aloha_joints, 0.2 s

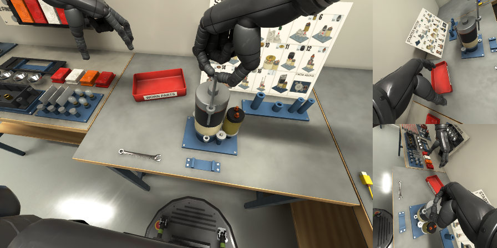R joints 121 34 -70 119 103 -75 43, 344 7 1097, -7 8 -99, 61 79 2, 1, tips 18 34 107, 19 56 108, 7 44 68, -10 41 61, -21 40 55. L joints 105 66 -63 101 111 -86 -14, 458 277 1064, 0 -1 -100, -57 82 -1, 94, tips 15 8 124, 24 -101 125, 6 -102 125, -10 -41 66, -21 -39 59. Torso joints 196. Base. Camera 139 15 1267, 53 12 -84, 17 -98 -2
[1.839, 1.156, -1.103, 1.766, 1.930, -1.495, -0.246, 0.98, 0.015, 0.008, 0.124, 0.024, -0.101, 0.125, 0.006, -0.102, 0.125, -0.010, -0.041, 0.066, -0.021, -0.039, 0.059, 2.120, 0.585, -1.221, 2.072, 1.802, -1.302, 0.754, 0.01, 0.018, 0.034, 0.107, 0.019, 0.056, 0.108, 0.007, 0.044, 0.068, -0.010, 0.041, 0.061, -0.021, 0.040, 0.055, 0.196, 0.000, 0.000, 0.000]

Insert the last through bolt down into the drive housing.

[1.847, 1.155, -1.099, 1.764, 1.932, -1.502, -0.243, 0.98, 0.015, 0.008, 0.124, 0.024, -0.101, 0.125, 0.006, -0.102, 0.125, -0.010, -0.041, 0.066, -0.021, -0.040, 0.059, 2.098, 0.606, -1.273, 2.137, 1.748, -1.250, 0.783, 0.00, 0.018, 0.037, 0.105, 0.020, 0.051, 0.106, 0.007, 0.043, 0.068, -0.011, 0.041, 0.061, -0.021, 0.040, 0.054, 0.194, 0.000, 0.000, 0.000]
